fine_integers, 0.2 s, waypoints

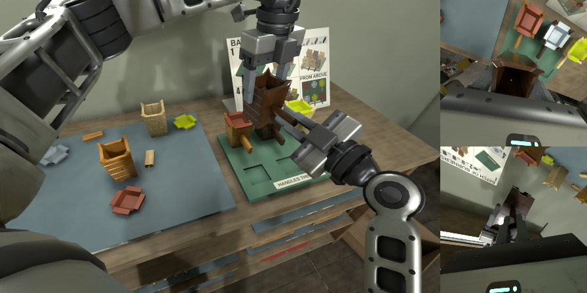R 467 65 1093, 54 84 -1, -65 41 -64, 13. L 507 127 1113, -1 0 -100, 83 -55 -1, 71. Base. Head 26 45. Camera 113 36 1338, 63 32 -71, 45 -90 0
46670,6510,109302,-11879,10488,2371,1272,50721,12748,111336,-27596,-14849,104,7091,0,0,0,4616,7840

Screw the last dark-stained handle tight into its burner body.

46541,6554,109396,-11910,10379,2414,3972,50739,12702,111344,-27643,-14827,106,6092,3,2,-1,4612,7839
